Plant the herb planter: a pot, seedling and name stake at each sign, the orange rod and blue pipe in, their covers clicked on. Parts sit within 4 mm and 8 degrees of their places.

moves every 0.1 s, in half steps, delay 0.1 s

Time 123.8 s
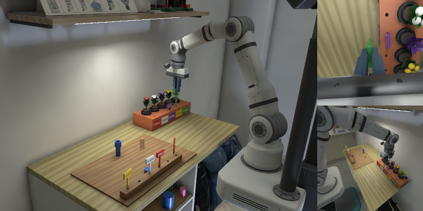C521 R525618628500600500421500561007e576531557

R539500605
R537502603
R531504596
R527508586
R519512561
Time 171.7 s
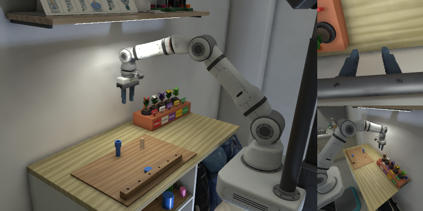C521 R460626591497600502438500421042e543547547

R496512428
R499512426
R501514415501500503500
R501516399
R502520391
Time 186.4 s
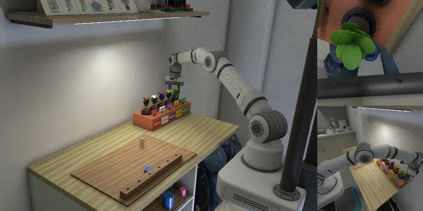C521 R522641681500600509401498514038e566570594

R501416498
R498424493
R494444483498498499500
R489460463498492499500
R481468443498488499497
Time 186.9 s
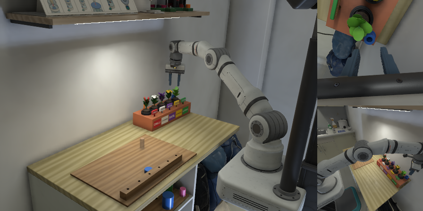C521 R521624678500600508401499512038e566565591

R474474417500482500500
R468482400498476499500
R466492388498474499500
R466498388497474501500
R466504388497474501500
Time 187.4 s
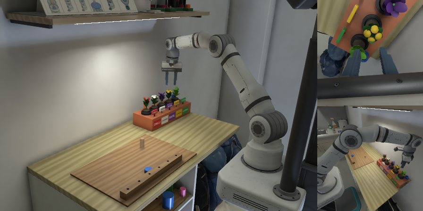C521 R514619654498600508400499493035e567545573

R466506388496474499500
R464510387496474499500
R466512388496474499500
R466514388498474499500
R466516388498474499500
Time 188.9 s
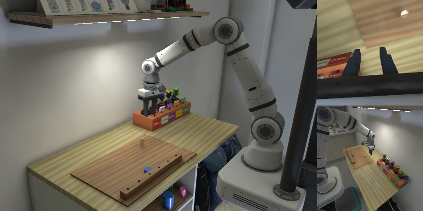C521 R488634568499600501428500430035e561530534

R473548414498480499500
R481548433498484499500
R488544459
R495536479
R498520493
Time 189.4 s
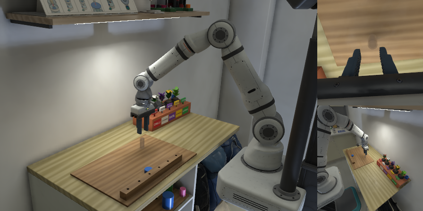C521 R482646550500600500438500421035e554533530

hold
hold
hold
hold
R500518500
R500536500499498502500
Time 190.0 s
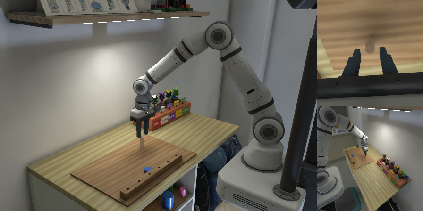C521 R482648549499600500438500421035e553533530

R499544502
R500534500
R501520498
hold
hold
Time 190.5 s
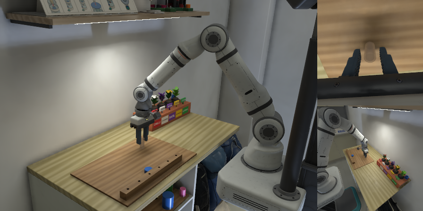C521 R482656549499600500439499421035e549536531

R502500501500500500474
hold
hold
hold
hold
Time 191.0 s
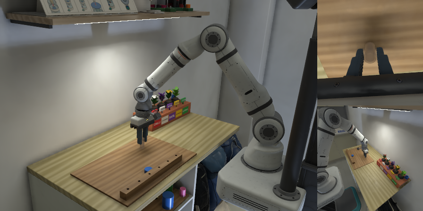C521 R482656550499600500439499421021e549536532

hold
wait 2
R499484504
R498468510
R498450527
R500442545
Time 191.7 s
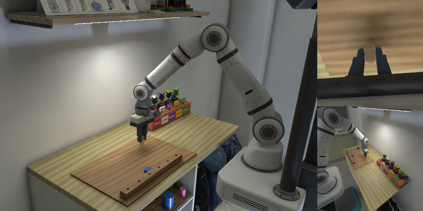C521 R482653550499600500439499421020e551535532

R497436568
R499436581
R499438590501500498500
R499440592
R498442594
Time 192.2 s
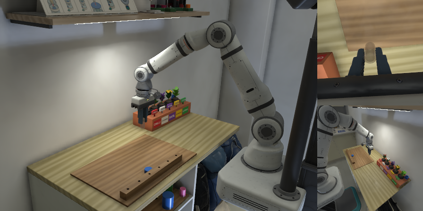C521 R482636570499600500439499421020e557533539

R497444595
R497448595
R497450595
R496452597
R498454600
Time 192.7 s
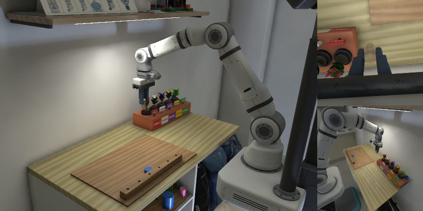C521 R481621595499600500439499421020e556537549

R498464600
R496474597
R496490587
R499504575
R499520558
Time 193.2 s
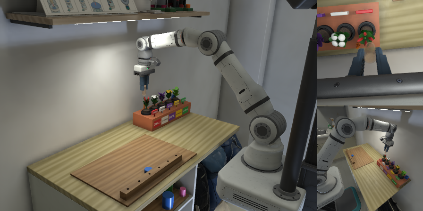C521 R480615619499600500439499421020e551548562

R500534545
R499548530
R501554520
R500548511
R500534504
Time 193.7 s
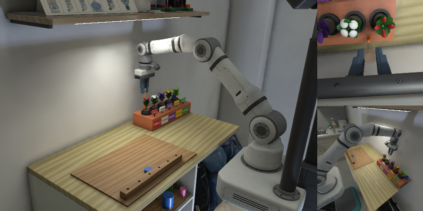C521 R480625629499600500439500421020e549555568

R500516500
hold
hold
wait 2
R500516500500502500500
R500534500
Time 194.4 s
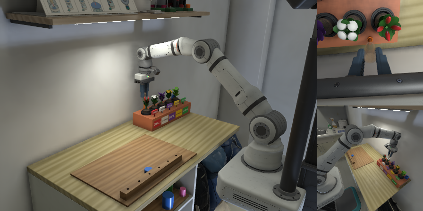C521 R480629629499600500439500421020e548555568

R500542500
R500536500
R503528499
R500522500
R500522500
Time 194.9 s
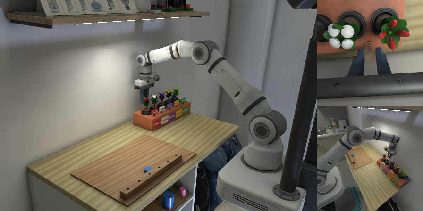C521 R480638629499600500438500421020e547557569

R500524500
R501524498
R500524500
R500530500
R500534500
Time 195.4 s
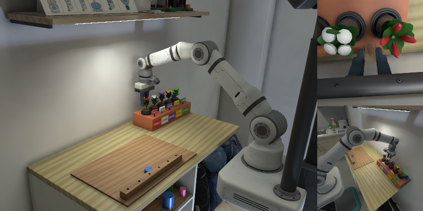C521 R480641629499600501438500421020e547558570

hold
R500534500
hold
hold
R500522500
R500510500
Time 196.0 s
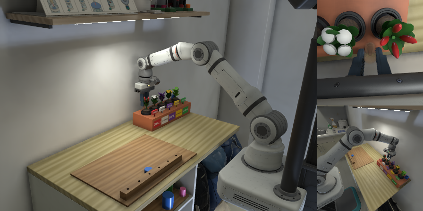C521 R480641629498600501438500421020e547558570

R500504500
R500498500
hold
R500496500
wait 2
R500496500501500498511
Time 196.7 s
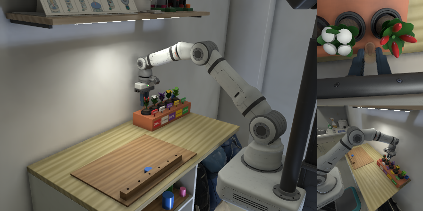C521 R480641629499600500438500421020e547557570

hold
hold
hold
hold
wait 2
R499480497
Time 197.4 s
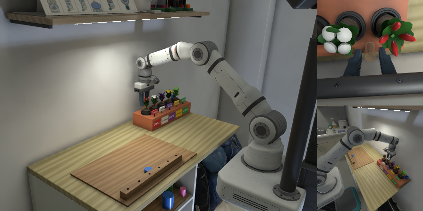C521 R480640629500600501438500421031e547558570

R495460496
R487444489
R478444479500500500517
R466450465
R456458453
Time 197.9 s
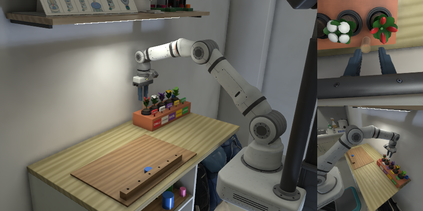C521 R476629626500600501438500421031e546555566

R446470434
R442482417
R443494405
R452502398
R467510393
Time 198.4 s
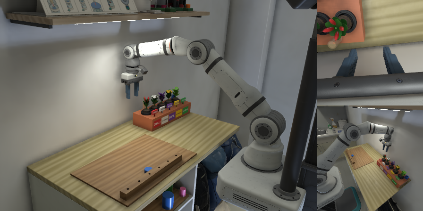C521 R463624606500600501438501421048e540553556

R479512389
R494516388
R507520389
R519522396497500501500
R526522405
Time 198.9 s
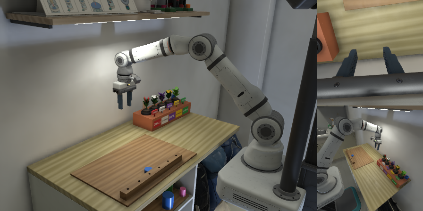C521 R460628577500600501438500421048e543544541

R527518425
R524516438
R528518434
R538522420
R547526407
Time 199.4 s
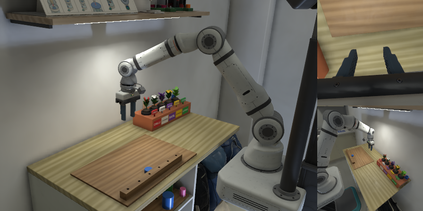C521 R467634558499600500438499421048e549536532

R550528404
R553530403
R553530403
R551530402
R549532401
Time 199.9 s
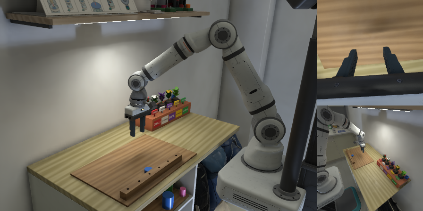C521 R480642532499600500438500421048e557530521

R545534400
R539536399
R531536405
R522534416
R512530440
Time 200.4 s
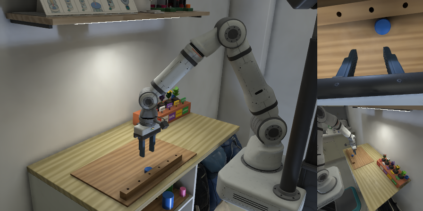C521 R490650509499600500438500421048e558529513

R506524464
R502516484
hold
hold
R502498501
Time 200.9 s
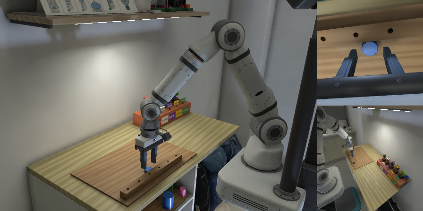C521 R492655500499600500438499421048e556531509

R500502500
R500516500
R499532502
R502536501
R500530500
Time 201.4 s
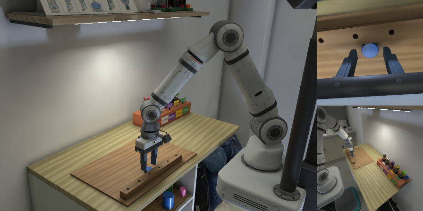C521 R492659500499600500438499421048e554532509

R500516500
R500506500
hold
R502500501500500500472
R500500500
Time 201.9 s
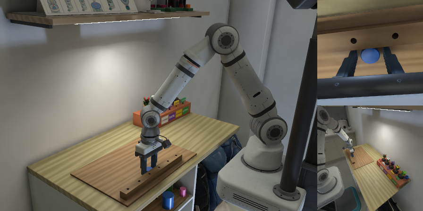C521 R492663500499600500438499421048e551534508

hold
hold
hold
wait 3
R502488507
R504476517500498500500
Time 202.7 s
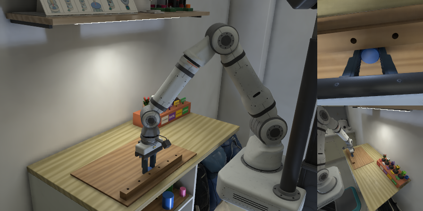C521 R492663500499600500438499421033e552533509

R507466542500490500500
R511462566500480500500
R514460591500470500500
R518462603500464500500
R520466609500462500500
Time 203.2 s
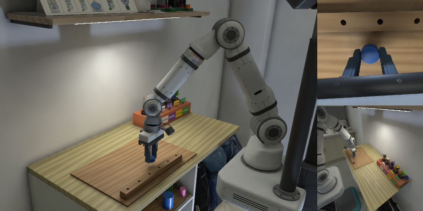C521 R494655513499600499449499414033e558529515

R520466609503464499500
R517468610503464499500
R517470610502462501500
R517470610500462500500
R519470610502462501500
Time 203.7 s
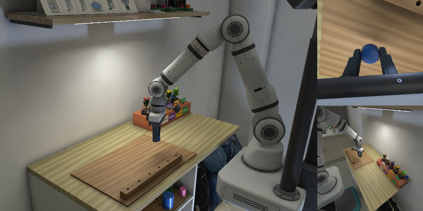C521 R499645544499600499484499401033e567526528

R519472610503462499500
R519472612503462499500
R517472612501462498500
R517474610500462500500
R519474610502462501500
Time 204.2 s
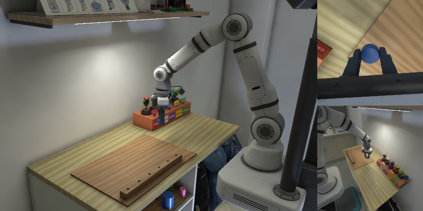C521 R504638573499600499518499402033e570526538

R519472610502462501500
R519472610503462499500
R517474610501462498500
R517474610500462500500
R519474610502462501500
